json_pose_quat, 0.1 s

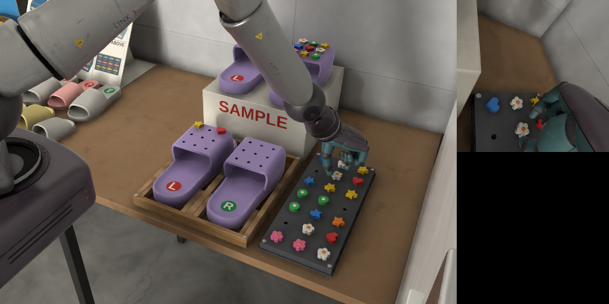R 582 -362 28, 3 -2 -100, 78 -62 3, 18, tips 15 24 125, 15 70 126, 6 44 74, -9 40 66, -21 39 60. Base. Camera -232 -516 656, 71 37 -59, 46 -89 0
{"arm": {"position": [0.582, -0.362, 0.028], "rotation": [0.015, 0.900, 0.435, 0.007], "gripper": 0.018, "thumb": [0.015, 0.024, 0.125], "index": [0.015, 0.070, 0.126], "middle": [0.006, 0.044, 0.074], "ring": [-0.009, 0.040, 0.066], "little": [-0.021, 0.039, 0.060]}, "base": [0.000, 0.000, 0.000]}

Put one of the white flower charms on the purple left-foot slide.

{"arm": {"position": [0.582, -0.361, 0.028], "rotation": [0.017, 0.900, 0.435, 0.008], "ring": [-0.009, 0.040, 0.065]}}
